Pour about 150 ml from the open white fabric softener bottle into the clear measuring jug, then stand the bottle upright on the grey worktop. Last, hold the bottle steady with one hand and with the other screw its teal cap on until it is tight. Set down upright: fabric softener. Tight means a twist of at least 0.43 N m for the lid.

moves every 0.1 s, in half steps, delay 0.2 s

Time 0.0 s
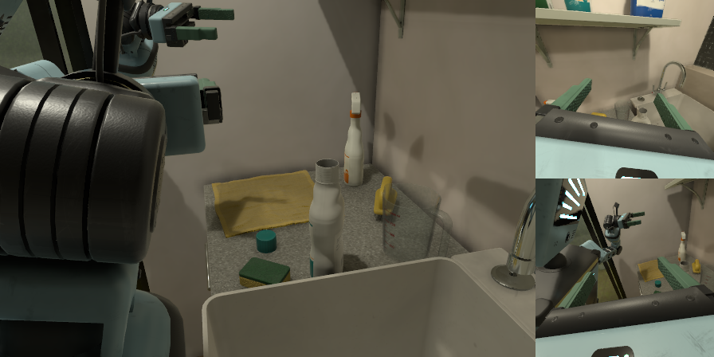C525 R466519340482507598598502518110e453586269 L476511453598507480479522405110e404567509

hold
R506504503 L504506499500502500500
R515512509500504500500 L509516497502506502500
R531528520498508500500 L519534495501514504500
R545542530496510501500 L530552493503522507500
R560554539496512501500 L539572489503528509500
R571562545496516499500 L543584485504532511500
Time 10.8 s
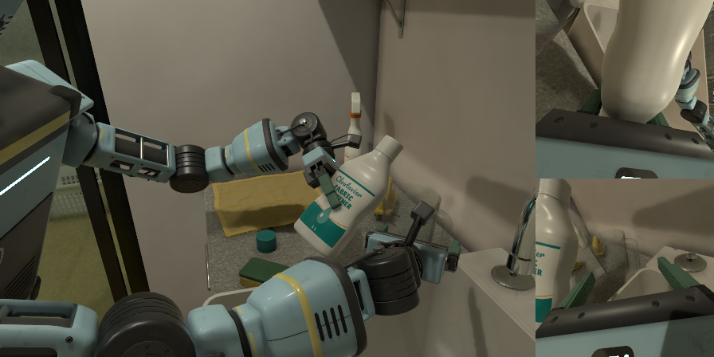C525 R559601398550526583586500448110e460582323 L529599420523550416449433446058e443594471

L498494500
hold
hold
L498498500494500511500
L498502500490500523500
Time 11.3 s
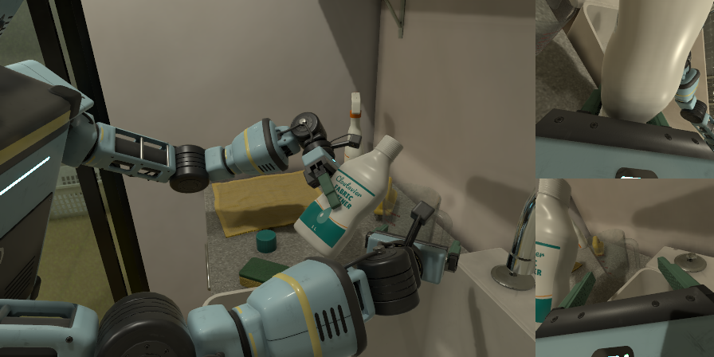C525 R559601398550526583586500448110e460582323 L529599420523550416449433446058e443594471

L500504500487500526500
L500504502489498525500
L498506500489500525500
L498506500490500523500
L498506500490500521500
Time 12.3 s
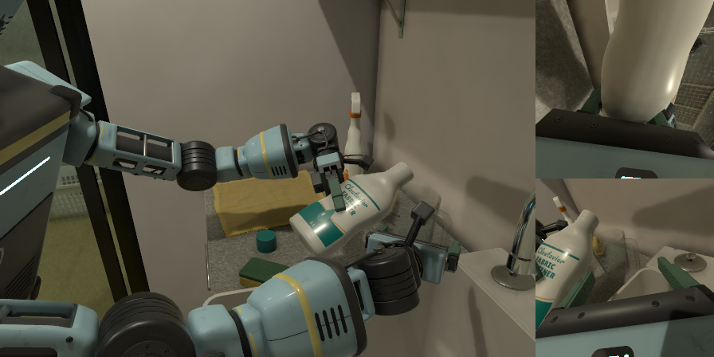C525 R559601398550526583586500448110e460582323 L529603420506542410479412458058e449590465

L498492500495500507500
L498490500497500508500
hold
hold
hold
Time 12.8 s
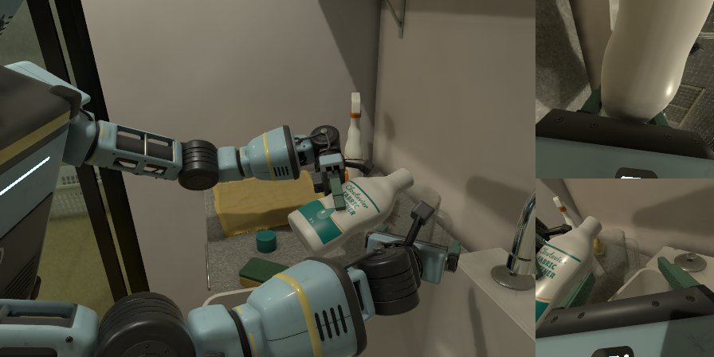C525 R559601398550526583586500448110e460582323 L528602419502539408486409461058e451589464

hold
hold
hold
hold
hold
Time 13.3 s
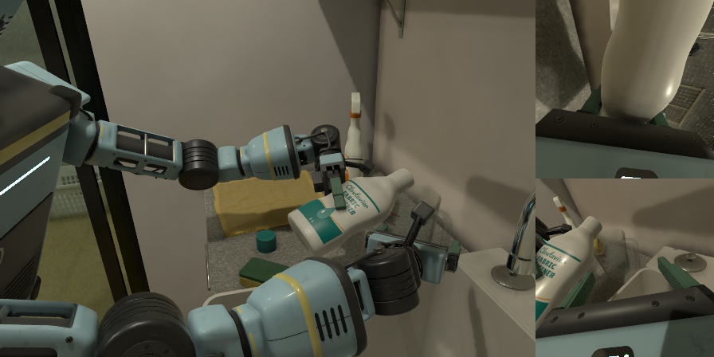C525 R559601398550526583586500448110e460582323 L528602419502539408487409461058e451589464

hold
L498492500498500502500
L498490500495500505500
L500488500495500505500
L500488500497500506500
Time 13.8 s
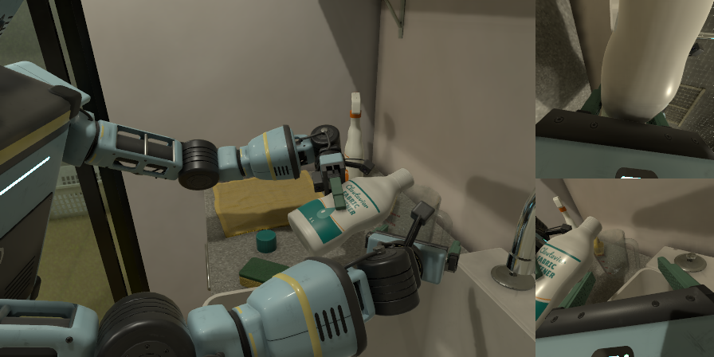C525 R559601398550526583586500448110e460582323 L528602419502539408487409461058e451589464

hold
hold
hold
hold
hold
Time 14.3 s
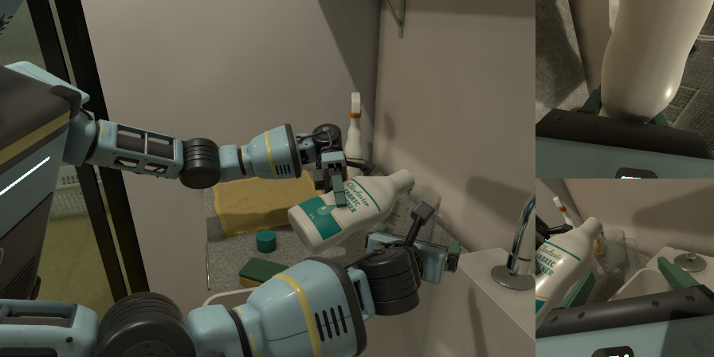C525 R559601398550526583586500448110e460582323 L528601419500538407491408463058e451588464

R498498500
hold
hold
hold
hold
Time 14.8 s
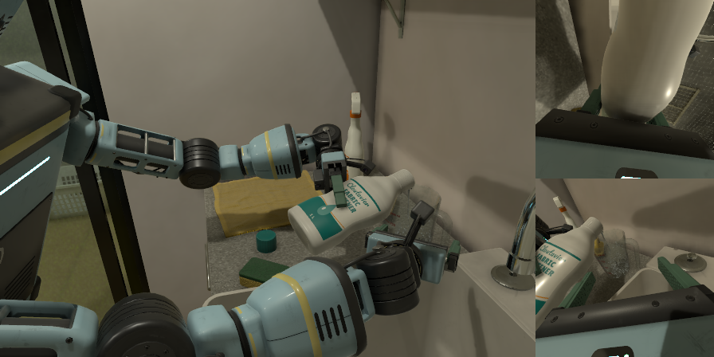C525 R559601398550526583586500448110e460582323 L528601419500538407491408463058e451588464

hold
hold
hold
hold
L498492500498500502500
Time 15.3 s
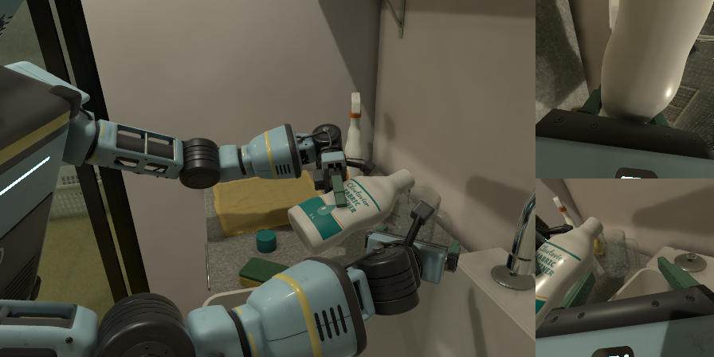C525 R559601398550526583586500448110e460582323 L528601419500538407491408463058e451588464

L498492500497500504500
L498490500497500504500
L500492500497500504500
L500490502
L498492502498500502500
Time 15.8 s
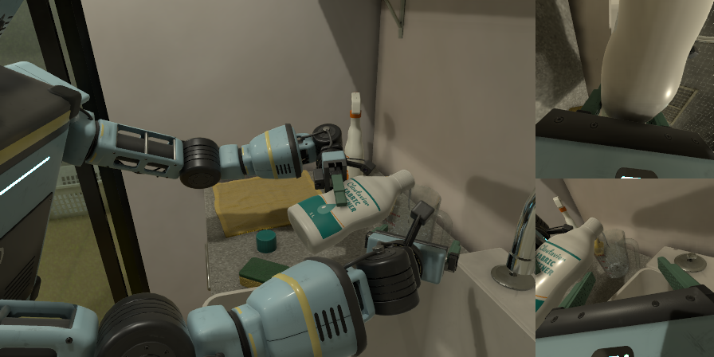C525 R559601398550526583586500448110e460582323 L528600419500537407492407463058e452587464

L498492502498500502500
hold
L500496500
hold
hold
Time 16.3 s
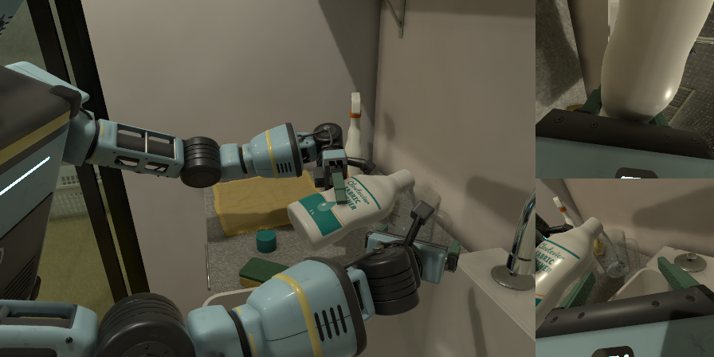C525 R559601398550526583586500448110e460582323 L528599419499536407494407464058e452587463

hold
hold
hold
hold
hold
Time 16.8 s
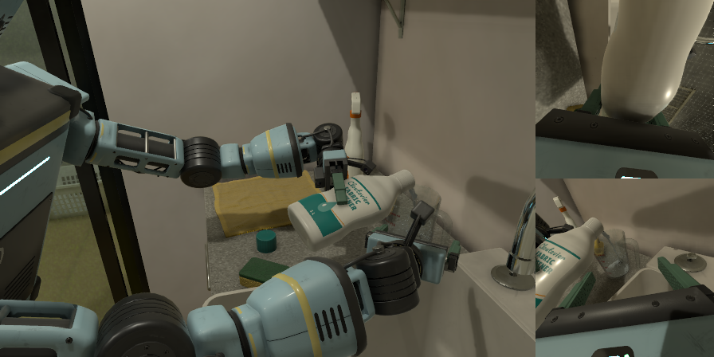C525 R559601398550526583586500448110e460582323 L528600419499536407494407464058e452587463

hold
hold
hold
L500494500
hold
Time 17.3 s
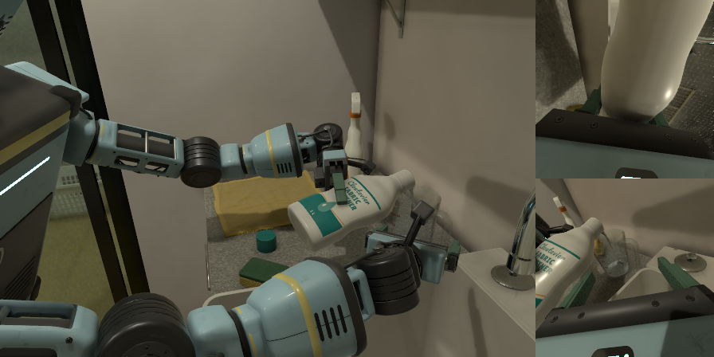C525 R559601398550526583586500448110e460582323 L528600419499536407494407464058e452587463

hold
L498494500498500502500
hold
hold
hold
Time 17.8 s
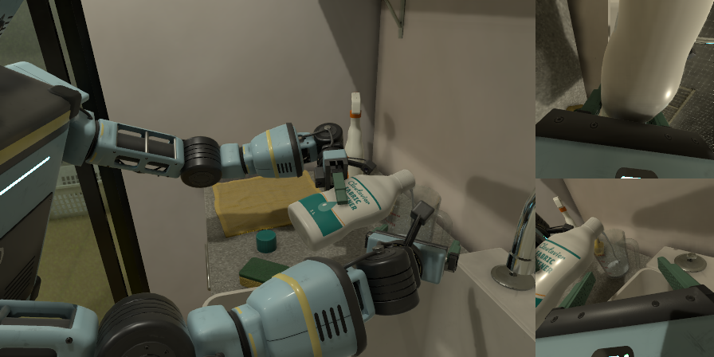C525 R559601398550526583586500448110e460582323 L528599419499536407495407465058e452587463

hold
hold
hold
hold
hold
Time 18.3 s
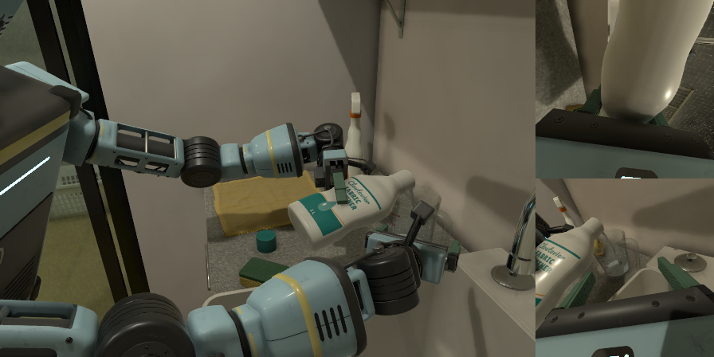C525 R559601398550526583586500448110e460582323 L528599419499535406495407465058e452586463

hold
hold
hold
L500494502498500502500
hold
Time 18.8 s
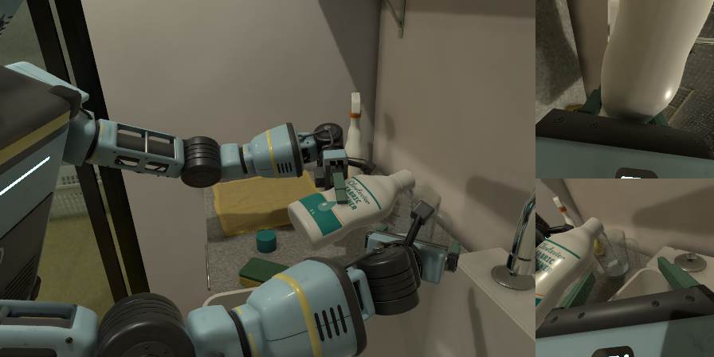C525 R559601398550526583586500448110e460582323 L528599419499535406495407465058e452586463

L500494500
hold
L500494500500500502500
hold
hold
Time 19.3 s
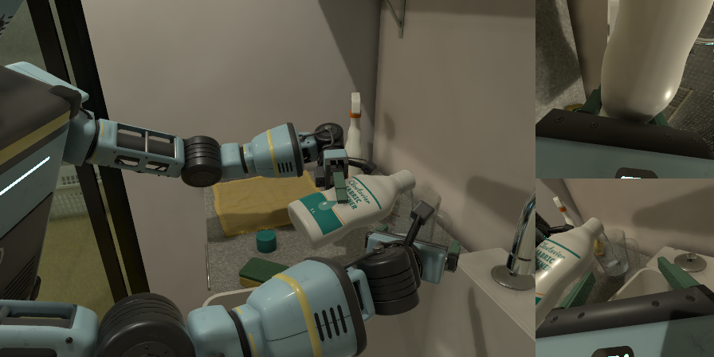C525 R559601398550526583586500448110e460582323 L529599419498535406496406465058e453586463

L498496500
hold
hold
hold
hold
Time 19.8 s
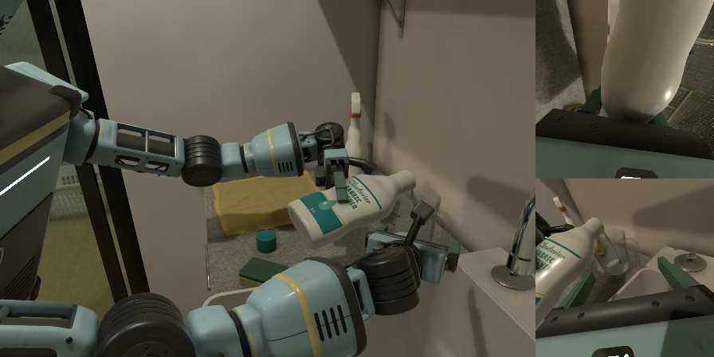C525 R559601398550526583586500448110e460582323 L529599419498535406497406465058e453586463

hold
hold
hold
hold
hold
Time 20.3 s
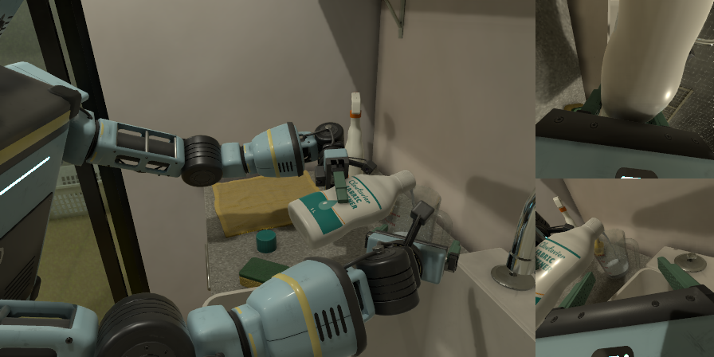C525 R559601398550526583586500448110e460582323 L529599419498535406497406465058e453586463

hold
hold
L498496500498500498500
L498504500501500492500
L498512502505500485500
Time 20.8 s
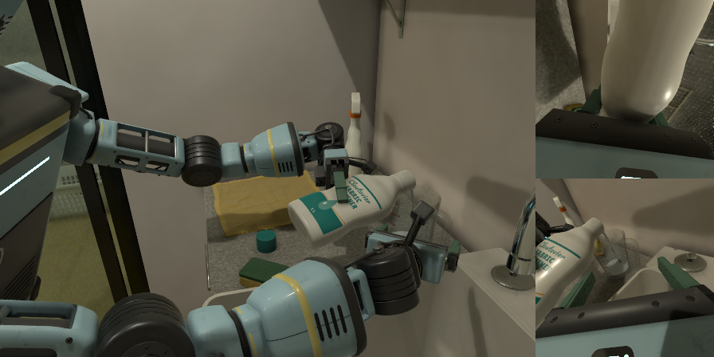C525 R559601398550526583586500448110e460582323 L529599419498535406497406465058e453586463

L500514502508500479500e487520504
L502510502509500475500
L504500501509500473500
L504492503509500473500
L502484502509500475500
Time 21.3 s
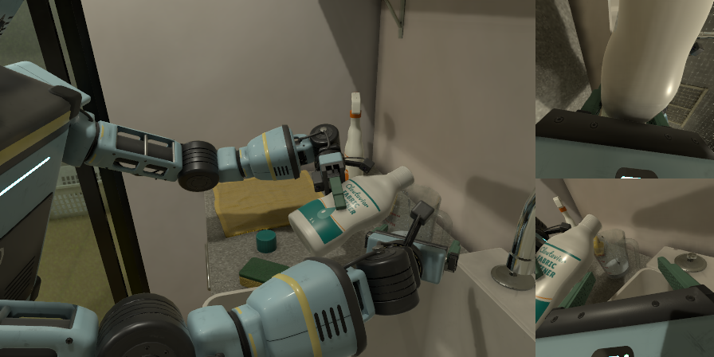C525 R559601398550526583586500448110e460582323 L529602419504541409482410459058e450590464

L500482502509500475500
L500482502509500473500
L498486500509500475500
L498488500505500485500
hold
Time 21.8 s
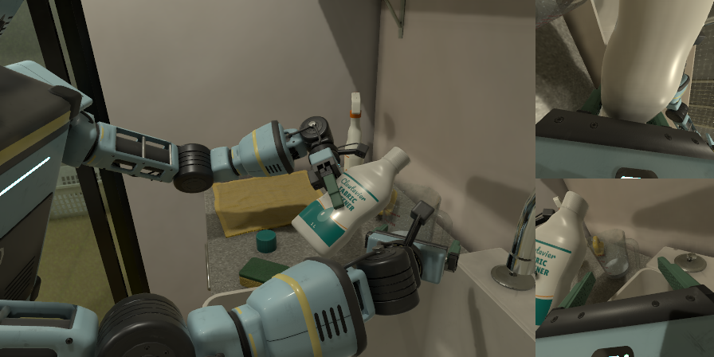C525 R559601398550526583586500448110e460582323 L529600420516547413460423451058e446593468

hold
L498496502498502498500
L496496501499506494500
L491496503500510488500
R498498500 L489496502499514482500
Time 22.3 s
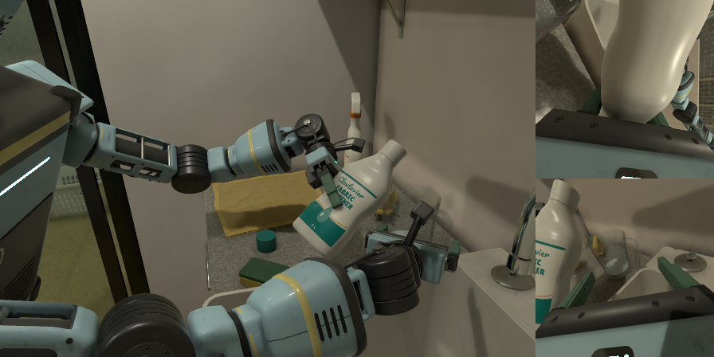C525 R559601398550526583586500448110e460582323 L529599420519548414454427449058e444593469

R494498501500498500500 L487496506500518478500
R486500501500496500500 L487494506499520473500
R475498502500492500500 L487494506499522471500
R467496504500488500500 L485498505499522473500
R460496507498486500500 L485496505499520473500
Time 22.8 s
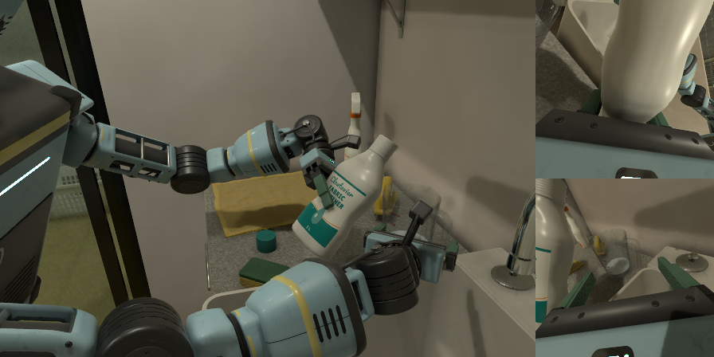C525 R557601398549526583586500450110e460584322 L527599421515546412434438456058e443594470

R452496508498484502500 L485496505499520473500
R450496507500484502500 L485496505499522473500
R450496507500482502500e488524490 L487496506501522472500
R452494508498482500500 L487498506501522472500
R452494508498484500500 L485496505499520473500
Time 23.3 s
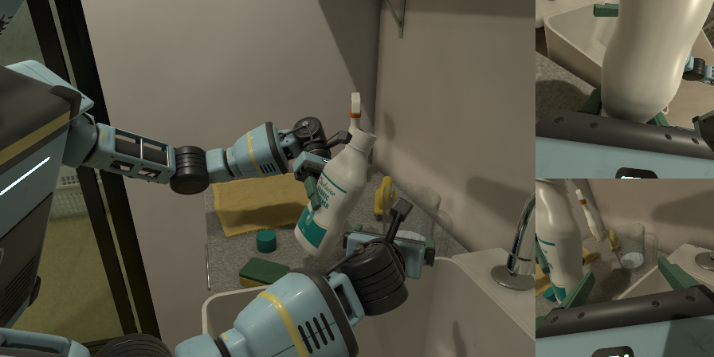C525 R546600400537527589592500461110e457591317 L523599422508542410413459472058e443594470

R450496505498484502500 L485496505499520473500
R450496505500482502500 L485498505499522471500
R450494505500482500500 L487502506501520474500
R450496507498482500500 L489508506500518478500
R450496507498482500500 L489522504499514482500
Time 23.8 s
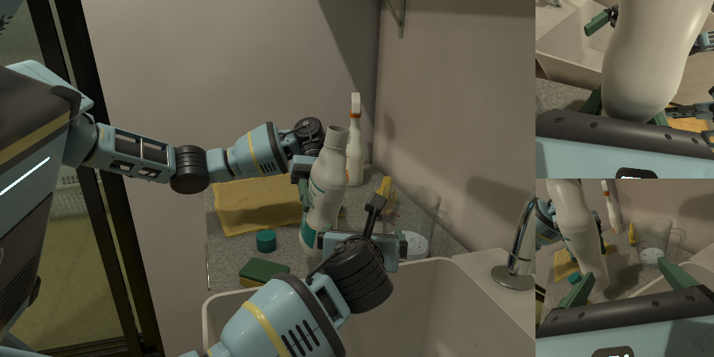C525 R533599402523529593597500476110e454596313 L519600424501542409402484492058e443594470

R452496506500484502500 L491536503498510487500
R457496504500486502500 L494546501499506494500
R463496503498486500500 L498546502
R473498503498490500500 L498536500
R483496503500494500500 L498526500
